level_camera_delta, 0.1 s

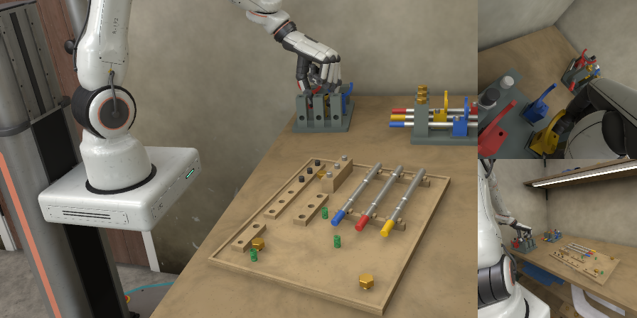R 161 472 1315, -4 98 -17, 96 -1 -29, 10, tips 22 45 176, 22 88 178, 9 64 89, -14 60 80, -31 59 72. Base. Camera 541, -6 42 90, 99 13 0

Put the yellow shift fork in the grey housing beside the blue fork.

R500503500500500500490t502517495i503483494m500500500r500500500l501500500 B500500500
